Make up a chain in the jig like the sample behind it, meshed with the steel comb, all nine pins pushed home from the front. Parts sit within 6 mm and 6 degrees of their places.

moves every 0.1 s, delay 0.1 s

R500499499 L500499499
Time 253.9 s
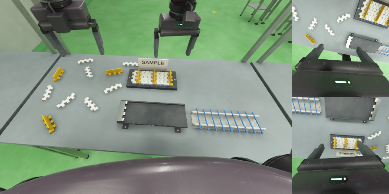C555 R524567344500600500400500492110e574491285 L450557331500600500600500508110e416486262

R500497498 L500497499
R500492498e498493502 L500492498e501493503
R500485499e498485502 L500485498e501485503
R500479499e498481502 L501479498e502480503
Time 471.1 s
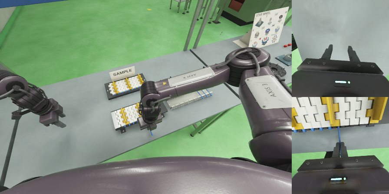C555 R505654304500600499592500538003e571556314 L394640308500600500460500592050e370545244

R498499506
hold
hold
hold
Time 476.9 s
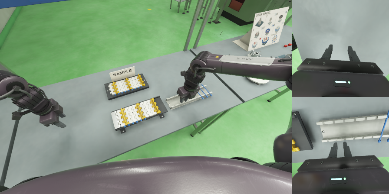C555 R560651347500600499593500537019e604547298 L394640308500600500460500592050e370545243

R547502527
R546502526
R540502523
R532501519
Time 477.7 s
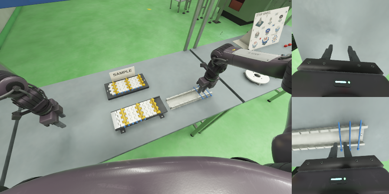C555 R591653365500600499593500537019e602549299 L394640307500600500460500592050e369545243

hold
hold
hold
R499499498
R499499497
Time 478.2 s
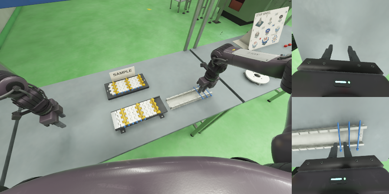C555 R591653365500600499593500537019e602549299 L394640307500600500460500592050e369545243

hold
hold
hold
R500502499
R500506498501500500500
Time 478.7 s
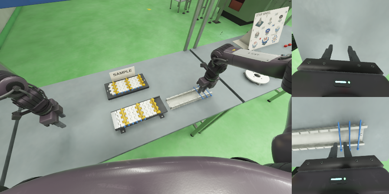C555 R591653365500600500593500537019e602549299 L394640307500600500460500592050e369545243

R500512498
R500516499
R500514499
R500508499
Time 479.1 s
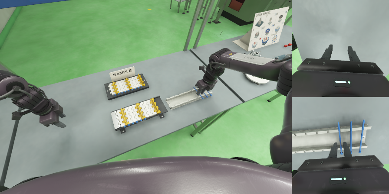C555 R591659365500600500593500537019e601552299 L394640307500600500460500592050e369545243

hold
R500500498
R501499498500500500481
hold
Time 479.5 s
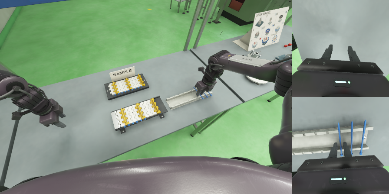C555 R591660364500600500593500537019e601553300 L394640307500600500460500592050e369545243

R500499499
hold
hold
hold
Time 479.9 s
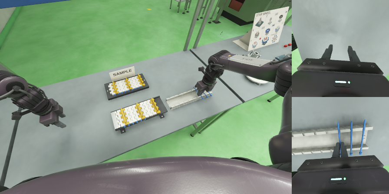C555 R591660364500600500593500537003e601553300 L394640307500600500460500592050e369545243

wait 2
R500494498e498496501
R500489495e502492499
R500485485e511489491
R500486471
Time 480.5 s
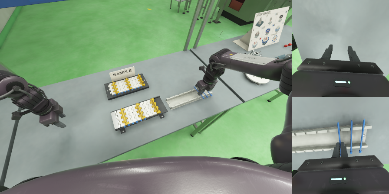C555 R591657363500600500593500537003e602551299 L394640307500600500460500592050e370545243

R491491458
R480497449
R471499443
R465499443
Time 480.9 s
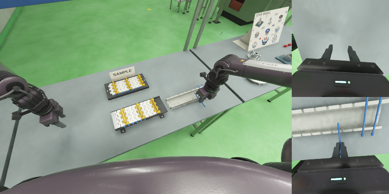C555 R585654344500600501593499536003e613548288 L394640308500600500460500592050e369545243

R460500448
R457500454
R454500465e491500514
R451500474e481500525
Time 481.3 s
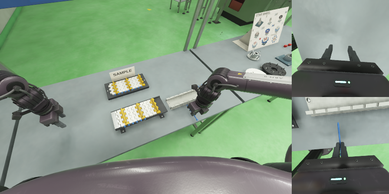C555 R567654323500600501593499536003e618549282 L394641308500600500460500592050e369546244

R449500478e476503530
R449500478e473505531
R449499478e468504532
R450499479
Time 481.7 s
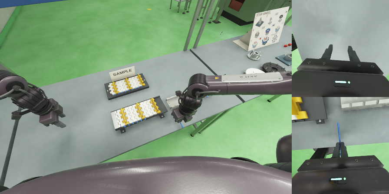C555 R544654313501600500593499537003e609549294 L394640308500600500460500592050e370545243

R450500479
R450499481
R454499484500499501500
R461500487
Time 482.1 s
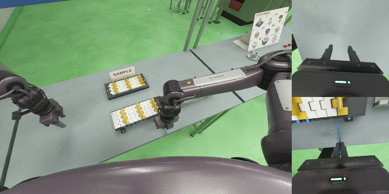C555 R522654304500600500593500537003e590553307 L394640308500600500460500592050e370545243

R475500492
R489499496
R497499498
hold
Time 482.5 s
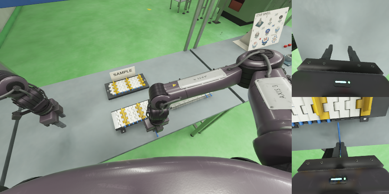C555 R512654301500600500593500537003e579556311 L394640308500600500460500592050e370545243

hold
hold
hold
hold
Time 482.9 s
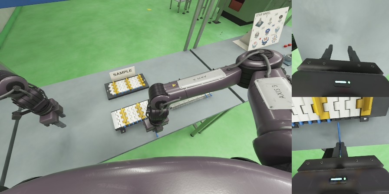C555 R512654301500600500593500537003e579556311 L394640308500600500460500592050e370545243

hold
R502499500
hold
hold
hold
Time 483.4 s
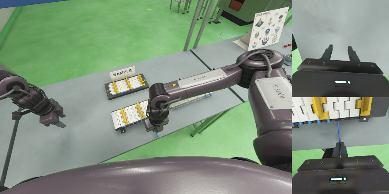C555 R512654302500600500593500537003e579556311 L394640308500600500460500592050e370545243

hold
R501500499
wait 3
R500500501
R499500503
R499499504
R499499505
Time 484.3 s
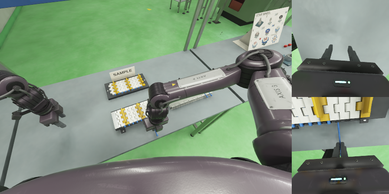C555 R511654303500600500593500538003e579556311 L394640308500600500460500592050e370545243

R499500505
R499500503
hold
hold
